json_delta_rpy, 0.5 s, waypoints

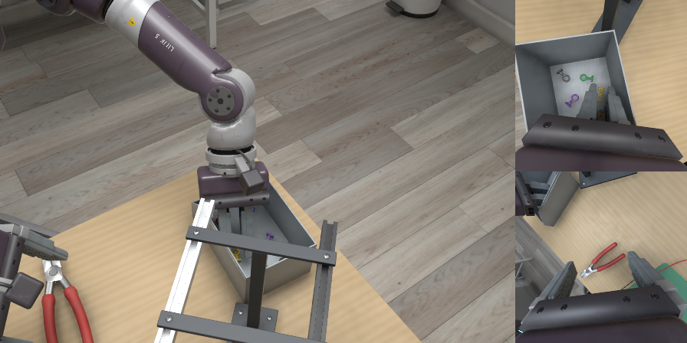R 495 -230 934, 21 35 -91, 28 -92 -29, 94. L 651 -25 825, 24 -45 -86, -89 -46 -1, 18. Camera 784 -414 1481, -18 62 -76, 94 33 5

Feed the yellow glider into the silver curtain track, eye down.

{"right": {"position": {"x": -0.1, "y": 1.0, "z": 0.1}, "rotation": {"roll": 0.0, "pitch": -0.1, "yaw": 0.0}}, "left": {"position": {"x": 0.0, "y": -0.2, "z": -4.1}, "rotation": {"roll": -0.1, "pitch": -0.1, "yaw": 0.0}, "grip": 0.11}}
